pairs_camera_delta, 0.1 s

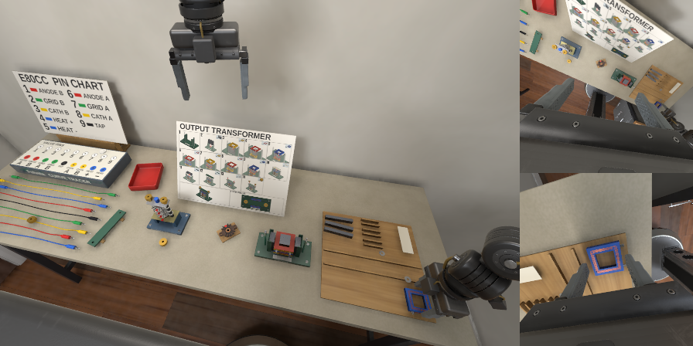R 450 347 626, 0 67 75, -20 73 -65, 65. L -92 -167 471, 0 67 74, 100 -3 2, 110. Base. Camera 738, 0 -67 -74

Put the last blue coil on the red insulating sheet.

R: position x=+0 y=+2 z=+2 rotation rx=+0.1 ry=+0.1 rz=+0.0 | L: position x=+1 y=+0 z=-1 | base forward=+0 left=+0 turn_left=+0.0
